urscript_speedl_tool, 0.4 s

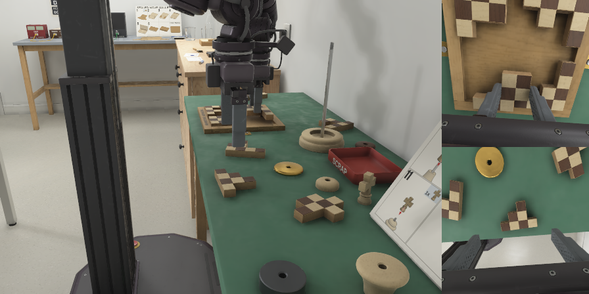R 21 213 629, 0 100 0, 14 0 -99, 110. L 99 285 1037, 0 100 0, -14 0 99, 42. Base. Camera 325, 0 37 93, 100 0 0

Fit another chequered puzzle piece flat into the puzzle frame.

speedl(in_tool([0.000, 0.000, 0.000, 0.00, 0.00, 0.00]), a=5) # right
rq_move(0) # right
speedl(in_tool([-0.001, 0.001, 0.020, 0.00, 0.00, 0.00]), a=5) # left
rq_move(185) # left
set_base([0.000, 0.000, 0.000])
